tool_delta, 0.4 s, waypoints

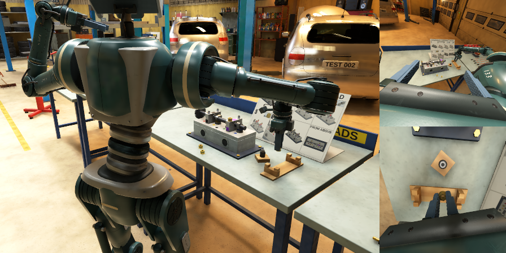R 347 468 1028, 0 100 0, 57 0 82, 16. L -330 23 1158, 94 31 16, 17 0 -99, 110. Base. Camera 554, 0 35 94, 100 1 0

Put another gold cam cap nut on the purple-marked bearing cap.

R584538462500500449491 L500500500
